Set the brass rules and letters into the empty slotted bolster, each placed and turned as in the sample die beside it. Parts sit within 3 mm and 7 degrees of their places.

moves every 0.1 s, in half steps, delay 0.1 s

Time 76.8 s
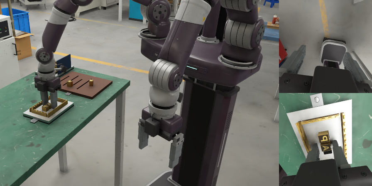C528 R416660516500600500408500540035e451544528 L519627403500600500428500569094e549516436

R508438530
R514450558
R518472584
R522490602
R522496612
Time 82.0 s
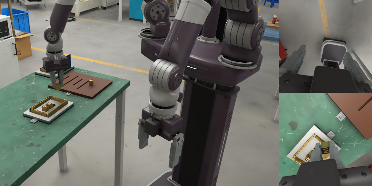C528 R420647533500600500592499538021e455530538 L519627403500600500428500569094e549516436

R496498462500576500500
R496498462498576500500
R496504466498568500500
R498512474500554500500
R500528482500536502500
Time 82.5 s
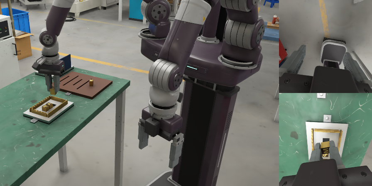C528 R418647524501600500598499478021e454532534 L519627403500600500428500569094e549516436

R502540490500520502500
R502538496
R502526500
R502512502
hold
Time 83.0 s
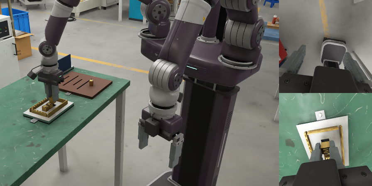C528 R418657522501600501592500461021e452540531 L519627403500600500428500569094e549516436

hold
hold
R502500500
R502504500498502500500
R502506500
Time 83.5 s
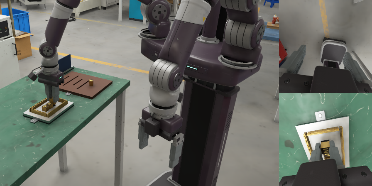C528 R418658522500600500592500461021e452540531 L519627403500600500428500569094e549516436

R502508500
R502508500
R502508500
R504508500
R502508500
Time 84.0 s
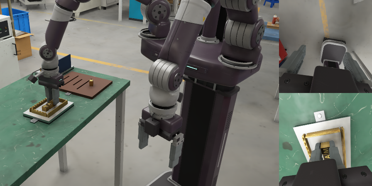C528 R418660522500600500592500460021e451543531 L519627403500600500428500569094e549516436

R504506502
hold
hold
hold
R502500500500500500514
hold
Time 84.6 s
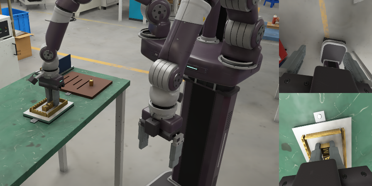C528 R418661522500600500592500460023e451543531 L519627403500600500428500569094e549516436

hold
hold
R502492500
R502482500
R504464500
R504440502
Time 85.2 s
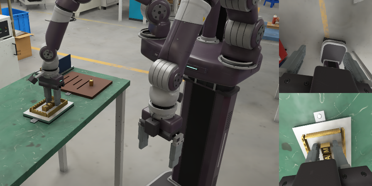C528 R418659522500600500592500460035e452540531 L519627403500600500428500569094e549516436

R506422502
R514414504
R522412504
R530414506
R530424508
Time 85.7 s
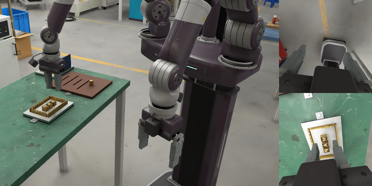C528 R420641522500600499592500460035e458526533 L519627403500600500428500569094e549516436

R524444506
R514466504
R508486502
hold
hold
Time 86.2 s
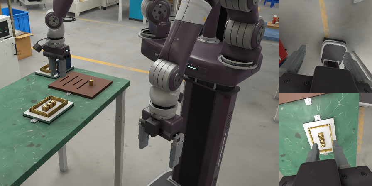C528 R425629524500600499592500460035e465515534 L519627403500600500428500569094e549516436

hold
hold
hold
hold
hold
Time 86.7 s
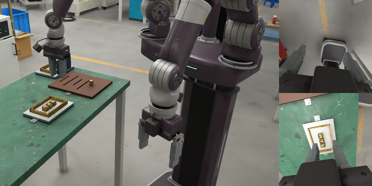C528 R425629524500600500592500460035e464515535 L519627403500600500428500569094e549516436

hold
hold
hold
hold
hold
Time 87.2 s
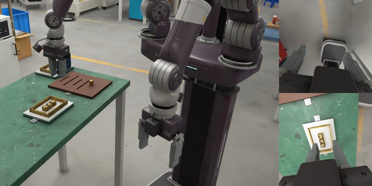C528 R425629524500600500592500460035e464515534 L519627403500600500428500569094e549516436

done
